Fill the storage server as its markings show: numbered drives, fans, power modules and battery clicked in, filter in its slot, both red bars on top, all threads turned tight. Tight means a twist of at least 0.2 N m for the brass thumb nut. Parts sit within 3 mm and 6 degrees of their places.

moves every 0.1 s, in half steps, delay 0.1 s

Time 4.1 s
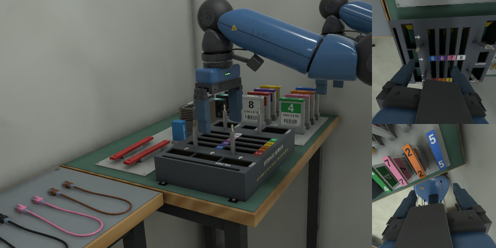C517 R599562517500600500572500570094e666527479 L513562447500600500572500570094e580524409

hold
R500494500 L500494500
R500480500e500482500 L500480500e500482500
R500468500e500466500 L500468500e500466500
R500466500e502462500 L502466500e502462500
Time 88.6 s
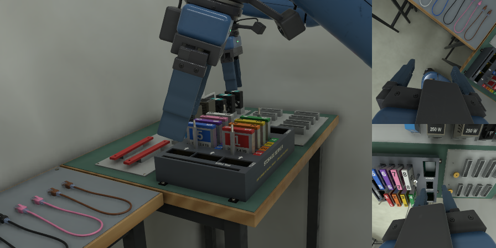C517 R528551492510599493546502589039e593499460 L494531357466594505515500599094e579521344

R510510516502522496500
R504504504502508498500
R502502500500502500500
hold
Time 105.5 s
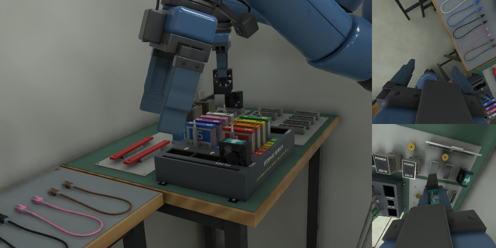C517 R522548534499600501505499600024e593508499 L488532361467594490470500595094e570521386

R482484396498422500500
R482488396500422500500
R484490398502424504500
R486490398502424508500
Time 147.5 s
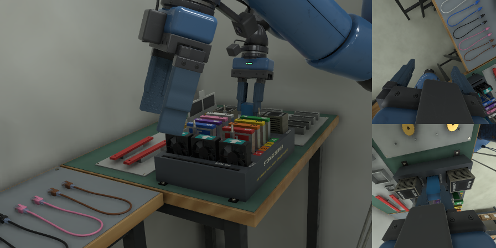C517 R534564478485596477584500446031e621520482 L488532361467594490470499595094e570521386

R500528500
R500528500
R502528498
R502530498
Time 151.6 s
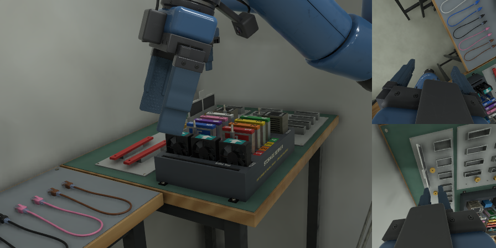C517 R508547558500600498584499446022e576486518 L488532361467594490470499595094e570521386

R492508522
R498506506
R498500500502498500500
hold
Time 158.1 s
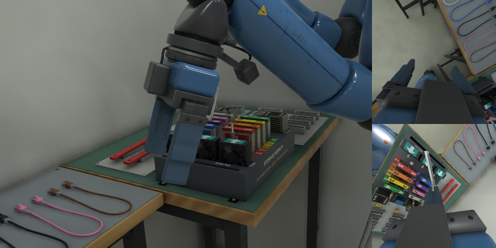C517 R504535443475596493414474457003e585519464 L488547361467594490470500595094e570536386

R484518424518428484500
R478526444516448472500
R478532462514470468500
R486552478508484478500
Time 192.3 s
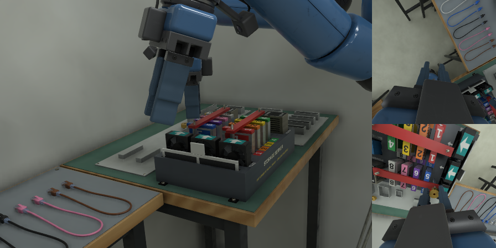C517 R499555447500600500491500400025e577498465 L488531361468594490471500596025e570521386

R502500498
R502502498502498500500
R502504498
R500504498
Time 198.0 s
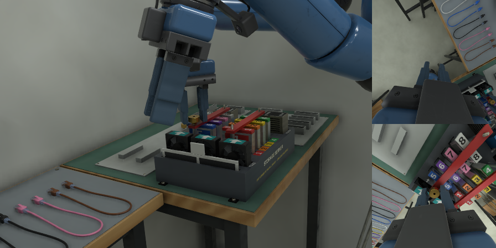C517 R499558447500600501589499545033e576497465 L488531361468594490471500596025e570521386

R502500500500398500500
R502500500500398498500
R500500500500398498500
R500498500500398500500
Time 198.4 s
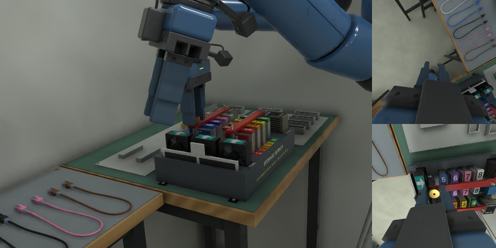C517 R499558447500600501532499595033e576497465 L488531361468594490471500596025e570521386

R500498500500398500500
R500500500500398500500
R500500500500398500500
R500500500500398498500
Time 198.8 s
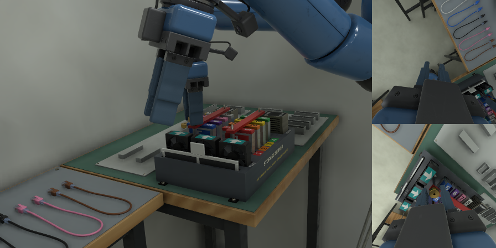C517 R499558447500600500456499590033e577498465 L488531361468594490471500596025e570521386

R500498500500398498500
R500498500500398500500
R502500500500398500500
R502500500500396500500
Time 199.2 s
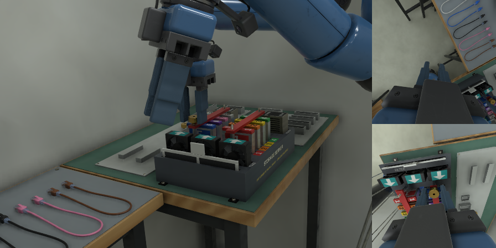C517 R499558447500600500406500533033e577497465 L488531361468594490471500596025e570521386

R500500500500398500500
R500500500500398500500
R500498500500398500500
R500500500500398498500
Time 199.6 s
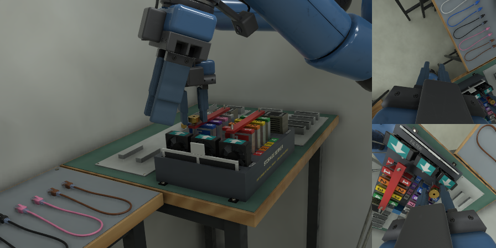C517 R499558447500600500410500457033e577498465 L488531361468594490471500596025e570521386

R500500500500398498500
R500498500500400500487
R502500500500408500500
R502500500500422500500
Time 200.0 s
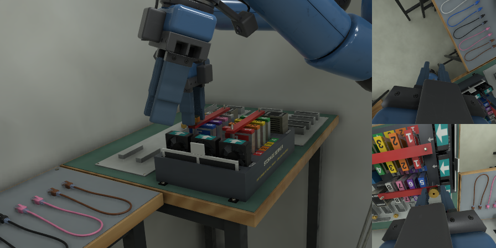C517 R499558447500600501464501407033e576497465 L488531361468594490471500596025e570521386

R500500500500454500500
hold
hold
hold
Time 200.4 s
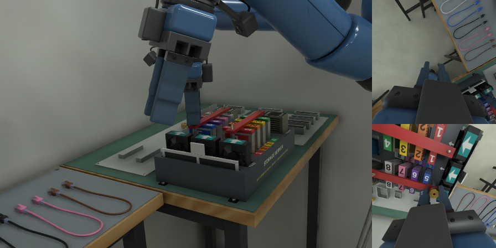C517 R499558447500600501492501400025e576497465 L488531361467594490471500596025e570521386

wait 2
R500498500500534500500
R500498498500572500500
R500498498500594502500
R500498498500604502500
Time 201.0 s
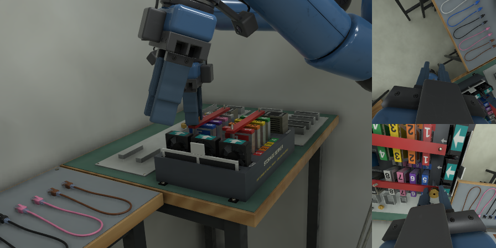C517 R499558447500600501457501410025e577497465 L488531361468594490471500596025e570521386

R500500500500608502500
R500500500500610502500
R500500500500610500500
R500500498500610500500
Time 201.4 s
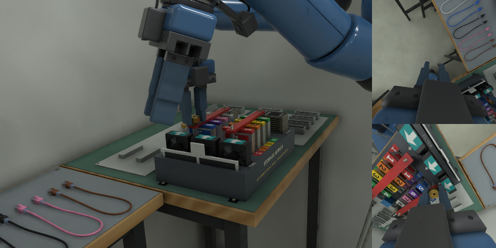C517 R499558447500600501405500470025e576497465 L488531361467594490471500596025e570521386

R500500498500610502500
R500500498500610502500
R500500498500610502500
R500500500500610502500
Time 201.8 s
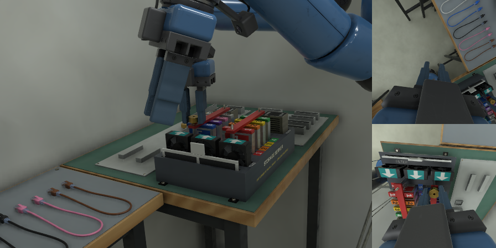C517 R499558447500600501414500551025e577497465 L488531361468594489471501596025e570521386

R500500500500610502500
R500500500500610500500
R500500498500610500500
R500500498500610502500
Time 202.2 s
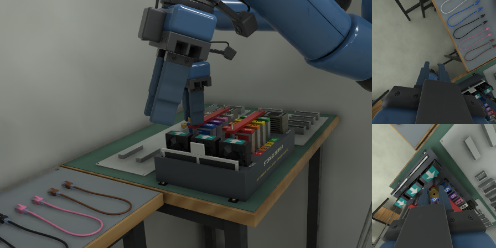C517 R499558447500600500480500598025e576497465 L488531361468594490471500596025e570521386

R500500498500610502500
R500500498500610500500
R500500500500610500500
R500500500500610500500
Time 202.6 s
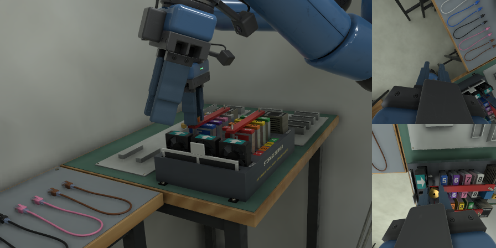C517 R499558447500600500559500581025e576497465 L488531361467594490471501596025e570521386

R500500498500612500500
R500500498500610502500
R500500498502610502500
R500500498500610500500
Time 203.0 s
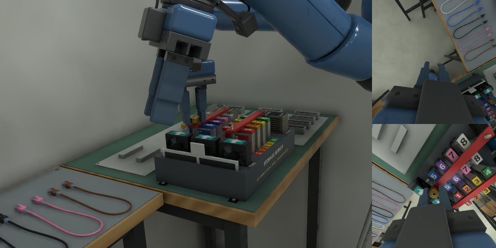C517 R499558447500600500600500510025e577497465 L488531361468594490471501596025e570521386

R500500498500610500500
R500500498500608502510
R500500498500598502508
R500500500500578500500
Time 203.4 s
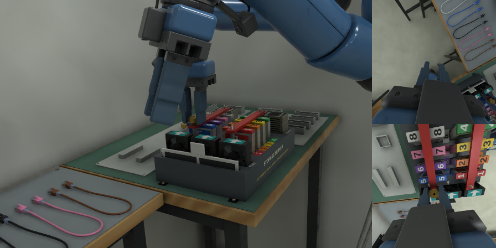C517 R499558447500600500575500434025e577497465 L488531361468594490471501596025e570521386

R500500500500516500500
R500500498500454500500
R500500500500418500500
R500498500500402500500
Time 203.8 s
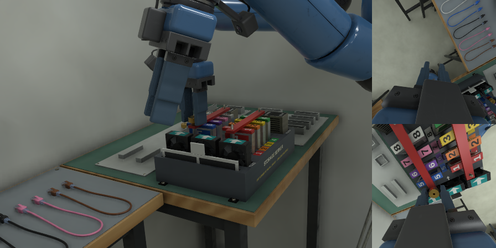C517 R499559446500600500577500436033e577497465 L488531361468594490471500596025e570521386

R500500502500398500500
R500500500500398500500
R500500500500398498500
R500498500500398498500
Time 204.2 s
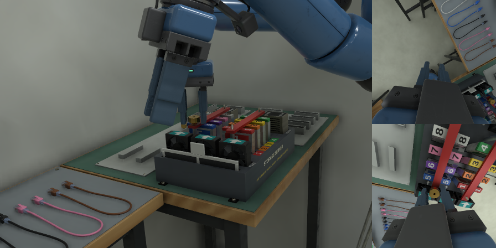C517 R499559447500600501600500507033e576497465 L488531361468594490471500596025e570521386

R500498500500398500500
R502500500500398500500
R502500500500398500500
R500500500500398498500
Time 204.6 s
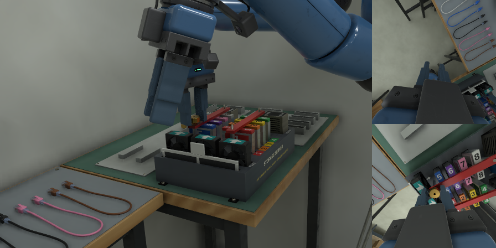C517 R499559447500600501566500575033e577498465 L488531361468594490471500596025e570521386

R500500500500398498500
R500498500500396500500
R502500500500398500500
R500500500500398500500
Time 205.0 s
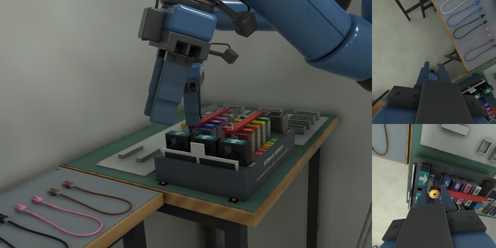C517 R499559447500600500494500600033e577498465 L488531361468594490471500596025e570521386

R500498500500398500500
R500498500500398498500
R500500500500398498500
R500500500500398500500
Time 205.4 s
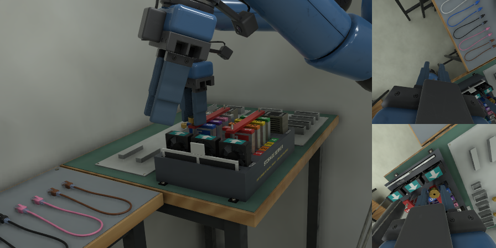C517 R499558447500600500425500567033e576497465 L488531361467594490471500596025e570521386

R502500500500396500500
R502500500500398500500
R500498500500398500500
R500498500500398500500
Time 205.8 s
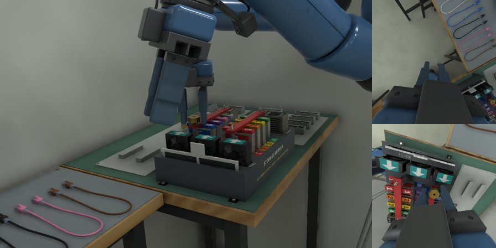C517 R499559447500600500400500495033e577497465 L488531361468594490471500596025e570521386

R500500500500398500500
R500500500500398500500
R500500500500398500500
R500500500500398500487
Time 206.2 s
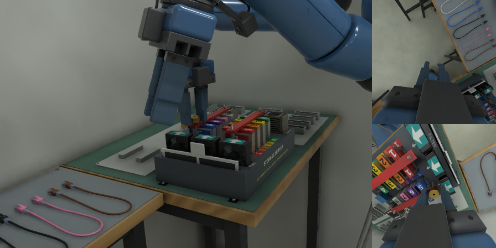C517 R499558447500600500433500426033e577497465 L488531361468594490471500596025e570521386

R500500500500408498500
R500498500500424498500
R500498500500454500500
hold
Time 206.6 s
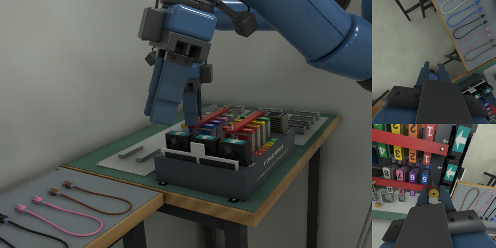C517 R499558447501600501489501401025e576497465 L488531361468594490471500596025e570521386

hold
R500500500500500500495
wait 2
R500500498500534500500
R500500498500568502500
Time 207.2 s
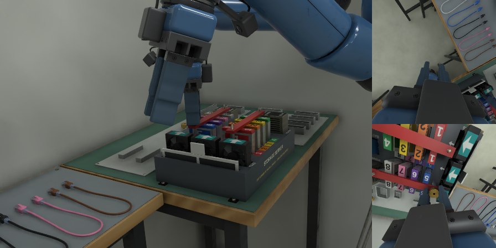C517 R499558447500600501489501401025e576497465 L488531361467594490471500596025e570521386

R500500498500586502500
R500500498500598500500
R500500498500602500500
R500500498500602502500
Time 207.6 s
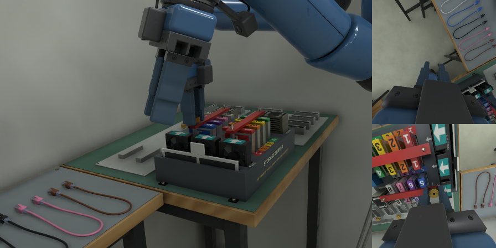C517 R499558447500600501429501430025e576497465 L488531361467594489471501596025e570521386

R500500498500602502500
R500500498500602500500
R500500498500602500500
R500500498500602502500
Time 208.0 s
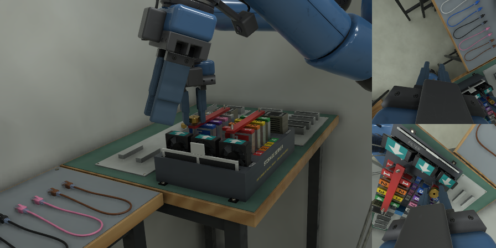C517 R499558447500600501400500500025e576497465 L488531361467594490471501596025e570521386

R500500498500604502500
R498500498500604502500
R498500498500602502500
R498500498500602502500
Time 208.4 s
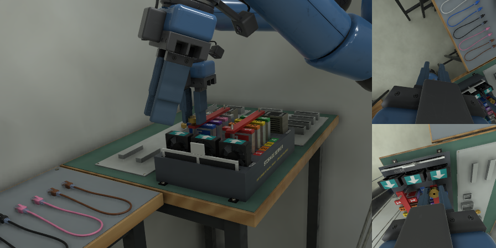C517 R499559447500600501429500571025e576497465 L488531361467594490471500596025e570521386

R498500498500602502500
R498500498500602502500
R498498498500602502500
R498498498500602502500
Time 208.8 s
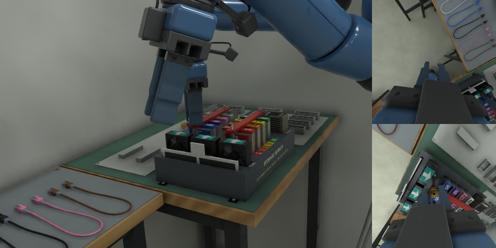C517 R499559447500600500499500600025e577497465 L488531361467594490471500596025e570521386

R498498498500604502500
R498498500500602502500
R498498500500602502500
R498498500500602500500
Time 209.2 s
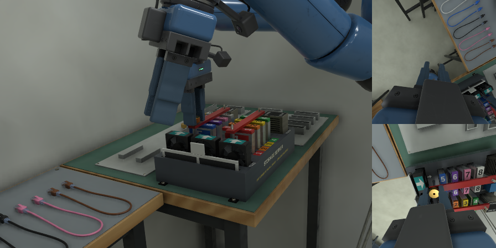C517 R499559447500600500569500572025e577497465 L488531361468594490471500596025e570521386

R498498500500604500500
R498498500500604502500
R498498500500602502500
R500498500500602502500
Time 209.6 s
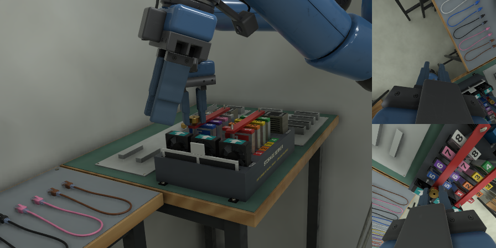C517 R499559447500600500600500502025e576497465 L488531361468594490471500596025e570521386

R500498500502602502500
R500498500502600500510
R500498500500592500508
R500498500500572502500
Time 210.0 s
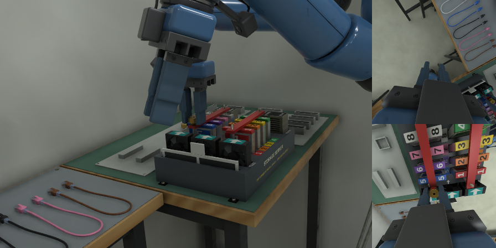C517 R499559447501600501573500432026e576497465 L488531361468594490471500596025e570521386

R502500500500512500500
R502502500500452500500
R500500500500418500500
R500500500500402500500
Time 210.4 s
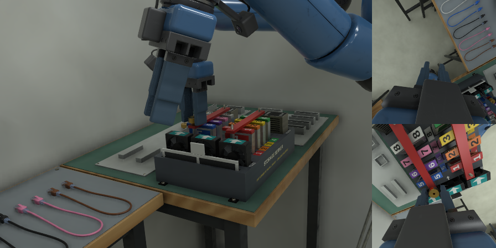C517 R499559447500600500576500435033e577497465 L488531361468594490471500596025e570521386

R500498500500398500500
R500500500500398500500
R502500500500398498500
R502498500500398498500
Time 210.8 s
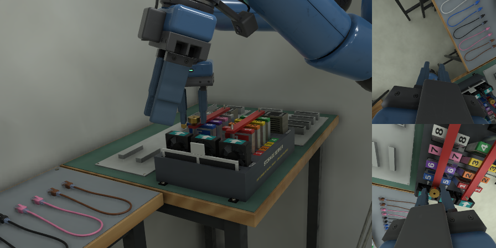C517 R499559447500600500600500507033e577497465 L488531361468594490471500596025e570521386

R500498500500396500500
R500500500500398500500
R500500500500398500500
R500500500500398500500
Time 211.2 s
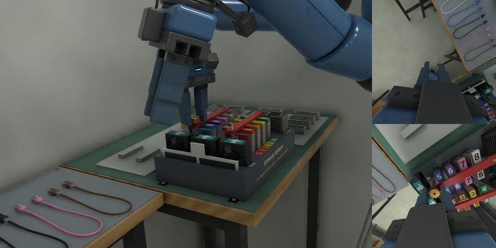C517 R499559447500600500566500575033e577497465 L488531361468594490471500596025e570521386

R500500500500398500500
R500500500500398498500
R500498500500398498500
R500498500500398500500
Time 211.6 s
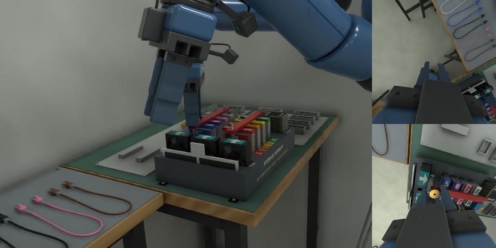C517 R499559447500600500494500600033e576497465 L488531361468594490471500596025e570521386

R502500500500398500500
R502500500500396500500
R500500500500396500500
R500500500500398500500
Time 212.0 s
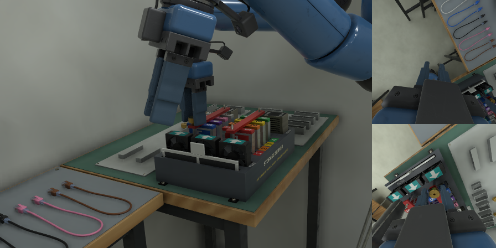C517 R499558447500600500425500566033e577497465 L488531361468594490471500596025e570521386

R500498500500398500500
R500498500500398500500
R500500500500398500500
R502500500500398500500
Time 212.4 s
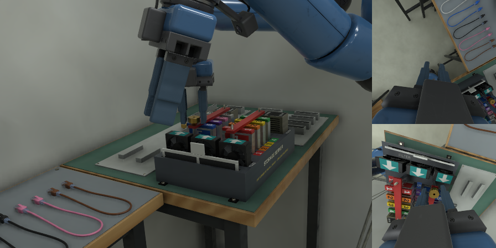C517 R499558447500600500400500495033e577497465 L488531361468594490471500596025e570521386

R502500500500398500500
R500500500500398500500
R500498500500398500500
R500498500500400500486
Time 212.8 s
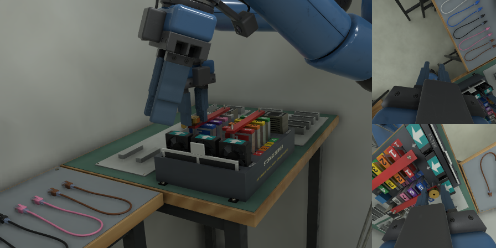C517 R499559447500600500433500426033e577497465 L488531361468594490471500596025e570521386

R500500500500408500500
R500500500500422500500
R500498500500454500500
hold
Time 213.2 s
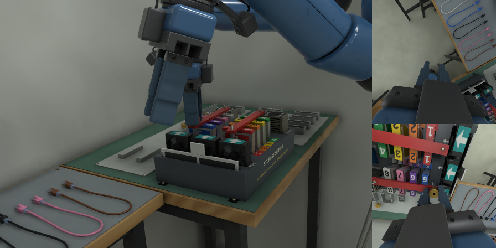C517 R499559447500600500489500401024e577497465 L488531361468594490471500596025e570521386

hold
hold
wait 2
R500498500500532500500
R500498500500566500500
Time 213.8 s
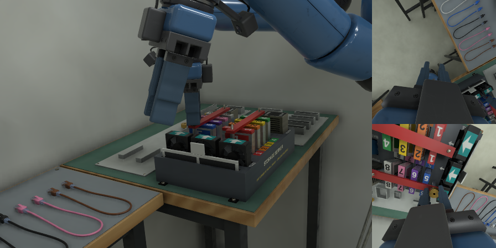C517 R499559447500600500488500401024e577497465 L488531361468594490471501596025e570521386

R500498498500588500500
R500500498500598500500
R500500498500602500500
R500500498502602500500
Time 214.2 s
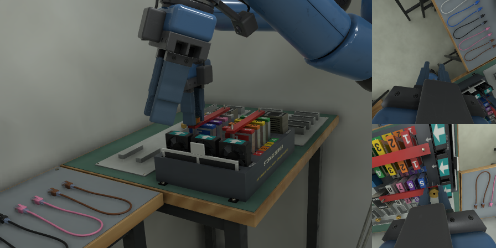C517 R499559447500600500428500430024e576497465 L488531361467594489471501596025e570521386

R500498498502602500500
R500498498500602500500
R500498498500602502500 L500500498
R500498498500602502500
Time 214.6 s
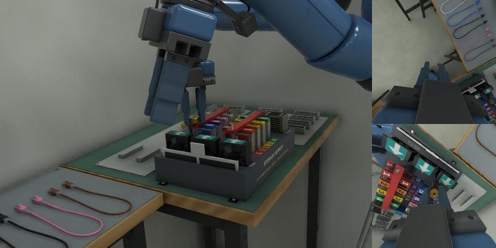C517 R499559447500600500400500500024e577497465 L488531361468594490471501596025e570521386

R500498498500602502500
R498498498500602502500
R498498498500602502500
R498498498500604502500
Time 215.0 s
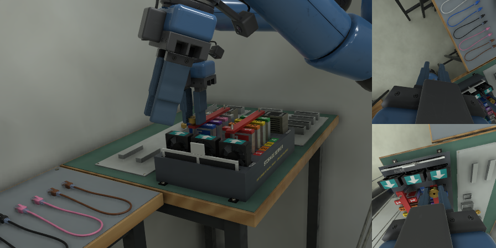C517 R499559447500600500429500571024e577497465 L488531361467594490471501596025e570521386

R498498498500602502500
R498498498500602502500
R498498498500602502500
R498498498500602502500
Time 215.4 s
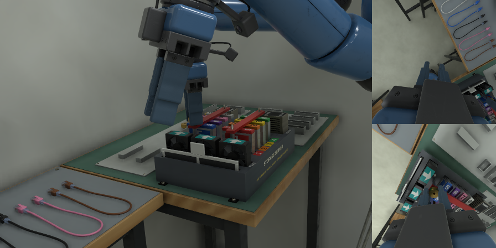C517 R499559447501600500499500600024e577497465 L488531361467594490471501596025e570521386

R498498500502602502500
R498498500502602502500
R498498500500604502500
R498498500500604502500
